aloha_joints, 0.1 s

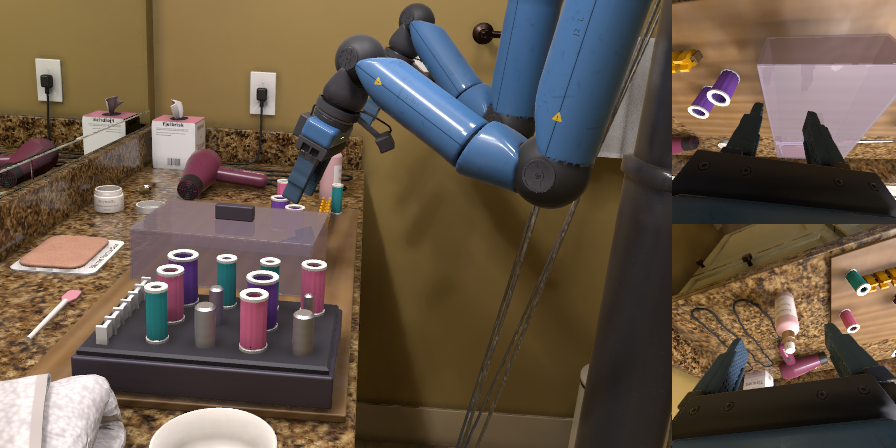R joints 49 -3 133 17 -111 -34, 355 -440 196, 39 -4 -92, 10 99 0, 94. L joints -32 1 116 -7 -96 14, 455 10 136, 37 -10 -92, 27 96 1, 50. Torso joints 795. Base. Camera 356 1045 399, 4 -96 -29, -100 -6 6
[-0.560, 0.024, 2.022, -0.116, -1.667, 0.247, 0.53, 0.852, -0.053, 2.317, 0.290, -1.946, -0.601, 1.00, 0.795, 0.000, 0.000, 0.000]

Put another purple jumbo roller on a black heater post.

[-0.624, 0.129, 1.892, -0.071, -1.670, 0.187, 0.53, 0.853, -0.053, 2.317, 0.291, -1.946, -0.601, 1.00, 0.795, 0.000, 0.000, 0.000]
